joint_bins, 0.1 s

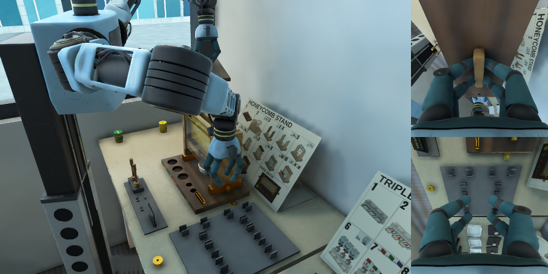R joints 100 51 -126 119 -99 63 -131, 393 -200 221, 0 0 -100, 95 32 0, 28, tips 19 -22 131, 19 22 131, -19 22 131, -19 -22 131. L joints -25 124 32 116 -49 70 35, 412 226 448, -1 -25 -97, 100 -3 0, 10, tips 19 12 131, 19 -14 131, -19 -14 131, -19 13 131. Torso joints 861. Base. Camera 242 -854 717, 13 87 -48, 99 -15 0

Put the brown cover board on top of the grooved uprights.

128 128 128 128 128 128 128 63 128 128 128 128 128 128 128 128 128 128 128 128 122 139 132 133 126 113 147 0 128 128 128 128 128 128 128 128 128 128 128 128 128 128 128 128
